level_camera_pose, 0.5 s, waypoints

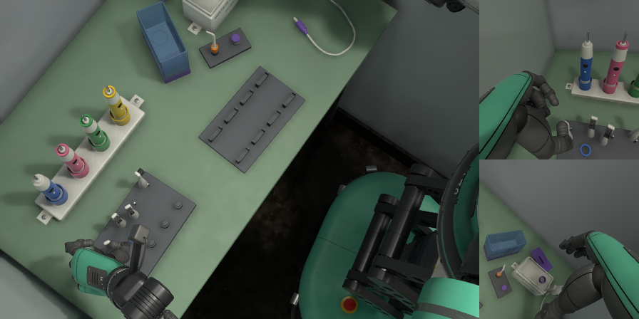R 30 955 615, 0 100 0, -91 0 42, 96, tips 15 -12 123, 21 106 124, 4 106 125, -13 107 122, -28 104 102. L -224 1172 157, 1 88 48, 100 2 -6, 14, tips 18 -27 107, 18 -68 108, 7 -44 74, -10 -40 66, -21 -39 60. Base. Camera 1309, 1 97 26, 100 -2 0
R508739404500600500409500542096t500500500i500500500m500500500r500500500l500500500 L444793289501588548600502494014t500500500i500500500m500500500r500500500l500500500 B500500500

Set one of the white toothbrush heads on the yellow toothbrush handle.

L444812284498583556600501502014
